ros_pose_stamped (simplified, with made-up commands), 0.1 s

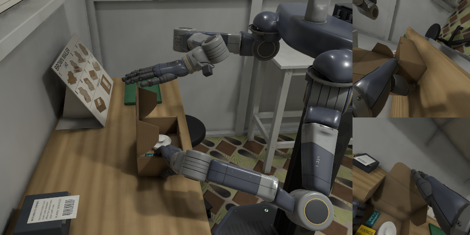R 522 5 227, 40 -3 -92, 91 -7 40, 30, tips 55 104 74, 27 144 97, 4 154 102, -18 145 97, -40 123 85. L 511 119 18, 45 -28 -85, 17 96 -22, 6, tips 14 -36 124, 21 -57 124, 4 -58 124, -13 -58 121, -27 -61 109. Base. Camera 595 849 678, -14 -84 -53, -99 16 0
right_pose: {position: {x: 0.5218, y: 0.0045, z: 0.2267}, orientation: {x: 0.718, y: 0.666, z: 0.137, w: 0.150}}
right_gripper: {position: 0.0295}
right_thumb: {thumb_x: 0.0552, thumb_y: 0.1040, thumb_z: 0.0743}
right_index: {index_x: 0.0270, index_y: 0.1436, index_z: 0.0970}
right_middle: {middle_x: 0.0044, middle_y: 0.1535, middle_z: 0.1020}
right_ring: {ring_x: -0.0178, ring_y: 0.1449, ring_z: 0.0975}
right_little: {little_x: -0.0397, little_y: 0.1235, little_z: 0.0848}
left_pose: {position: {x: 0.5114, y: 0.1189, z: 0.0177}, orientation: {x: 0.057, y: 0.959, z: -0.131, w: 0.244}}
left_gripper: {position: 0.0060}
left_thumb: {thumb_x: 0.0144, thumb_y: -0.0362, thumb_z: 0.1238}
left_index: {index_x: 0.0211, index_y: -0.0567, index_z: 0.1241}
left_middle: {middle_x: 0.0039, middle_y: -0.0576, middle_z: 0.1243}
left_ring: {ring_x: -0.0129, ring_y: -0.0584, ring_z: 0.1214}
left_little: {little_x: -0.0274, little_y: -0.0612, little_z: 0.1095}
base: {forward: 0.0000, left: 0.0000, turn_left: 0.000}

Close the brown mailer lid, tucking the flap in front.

right_pose: {position: {x: 0.4999, y: 0.0068, z: 0.2170}, orientation: {x: 0.713, y: 0.662, z: 0.156, w: 0.169}}
right_gripper: {position: 0.0298}
right_thumb: {thumb_x: 0.0555, thumb_y: 0.1038, thumb_z: 0.0749}
right_index: {index_x: 0.0270, index_y: 0.1436, index_z: 0.0969}
right_ring: {ring_x: -0.0182, ring_y: 0.1450, ring_z: 0.0976}
right_little: {little_x: -0.0406, little_y: 0.1241, little_z: 0.0842}
left_pose: {position: {x: 0.5126, y: 0.1185, z: 0.0083}, orientation: {x: 0.062, y: 0.956, z: -0.134, w: 0.254}}
left_gripper: {position: 0.0000}
left_thumb: {thumb_x: 0.0163, thumb_y: -0.0497, thumb_z: 0.1193}
left_index: {index_x: 0.0208, index_y: -0.0531, index_z: 0.1229}
left_middle: {middle_x: 0.0042, middle_y: -0.0560, middle_z: 0.1237}
left_ring: {ring_x: -0.0124, ring_y: -0.0568, ring_z: 0.1207}
left_little: {little_x: -0.0269, little_y: -0.0607, little_z: 0.1091}
